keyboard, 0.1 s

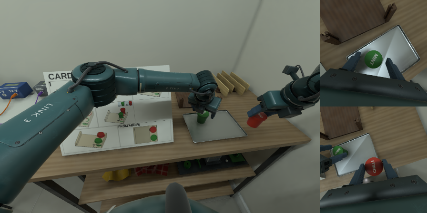R 352 306 326, 0 90 44, 100 0 1, 50. L 193 381 416, 27 90 35, 80 -1 -60, 74. Base. Head 6 40. Camera 444, 0 64 77, 100 0 0

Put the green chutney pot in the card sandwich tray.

R> x4 L> x27
